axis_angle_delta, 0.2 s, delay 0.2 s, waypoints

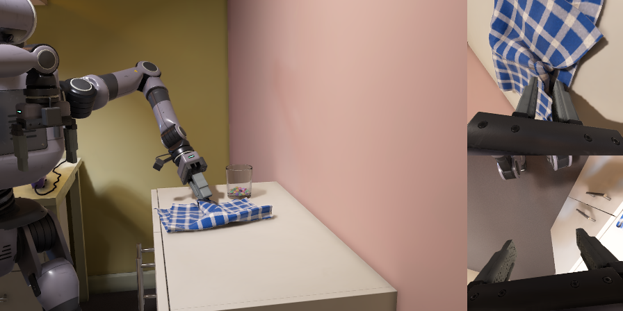R 341 23 1004, 0 0 -100, 0 100 0, 94. L 342 458 833, 69 -6 -72, -67 32 -67, 25. Camera 1301 -401 1207, -69 70 -20, 72 70 -1

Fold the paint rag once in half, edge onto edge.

right position: 0.0 0.0 0.0
left position: -1.0 -0.8 5.1; rotation: 0.21 0.94 -0.26 4.5; gripper: 6.3
